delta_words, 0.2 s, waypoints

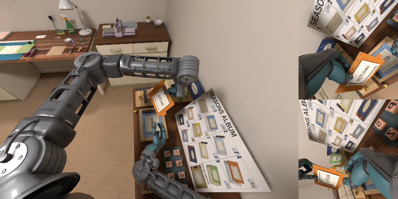R 44 560 235, -6 -23 97, 72 67 20, 21, tips 15 29 124, 24 65 126, 6 65 126, -10 40 66. L 93 469 375, -62 72 32, -78 -60 -17, 0, tips 17 -41 124, 23 -52 125, 6 -51 124, -10 -43 56. Base. Head 48 55. Camera 685, 0 82 58, 100 0 0

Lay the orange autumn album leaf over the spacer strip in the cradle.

R right 0 close 1t500500500i500500500m500500500r500500499 L left 4 down 3 near 11 ccw 1 tipleft 1t504468482i496516492m498515491r500500500 B500500500
